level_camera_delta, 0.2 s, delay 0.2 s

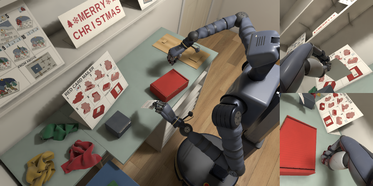R 227 1027 1048, -13 99 -5, -92 -14 -35, 0, tips 15 41 124, 22 51 126, 4 49 125, -13 51 122, -27 52 109. L 91 1012 687, -72 37 58, 29 93 -23, 0, tips 15 -43 123, 23 -54 125, 6 -54 124, -10 -42 56, -22 -41 51. Base. Camera 2033, 0 79 61, 100 0 0

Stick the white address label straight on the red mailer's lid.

R500500500t501504499i499497499m500499500r500501500l500501500 L557492585500501500501t502486495i499507497m500506497r500500500l500500500
